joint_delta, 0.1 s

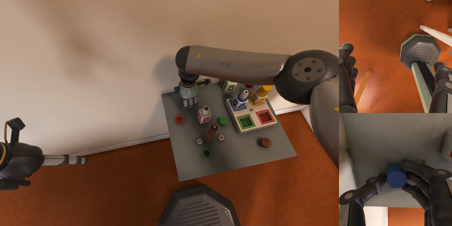R joints 96 0 -126 56 -62 25 -37, 647 -56 32, 0 0 -100, -99 -11 0, 29, tips 0 -23 144, 23 17 145, 0 24 147, -23 17 145. L joints -10 132 15 123 -65 34 -130, 411 381 277, 0 0 -100, 0 -100 0, 126, tips 0 76 145, 23 -74 147, 0 -74 147, -23 -74 147. Torso joints 692. Base. Camera 295 65 707, 41 -4 -91, -22 -97 -6

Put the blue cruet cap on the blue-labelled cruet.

R546534512567487497477485t500507499i500499500m500491498r500499500 L501500500501500500501500 B500500500
